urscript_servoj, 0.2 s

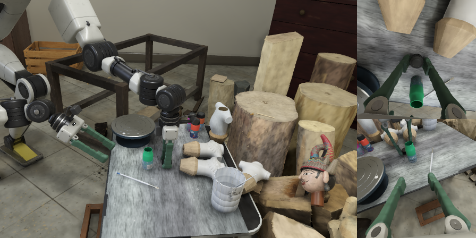R joints 69 7 -76 87 29 -41 25, 653 117 54, 74 43 -52, 50 -86 0, 60. L joints 89 -3 -3 47 7 -88 43, 809 256 18, 0 0 -100, 73 -69 0, 33. Torso joints 18. Camera 1297 -396 646, -50 72 -49, 79 60 8
servoj([1.2032, 0.1191, -1.3319, 1.5167, 0.5045, -0.7204, 0.4443]) # right
rq_move(132) # right
servoj([1.5520, -0.0492, -0.0453, 0.8140, 0.1242, -1.5372, 0.7555]) # left
rq_move(187) # left
set_torso([0.018])

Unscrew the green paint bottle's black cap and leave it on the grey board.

servoj([1.2036, 0.1182, -1.3319, 1.5157, 0.5048, -0.7198, 0.4442]) # right
rq_move(154) # left
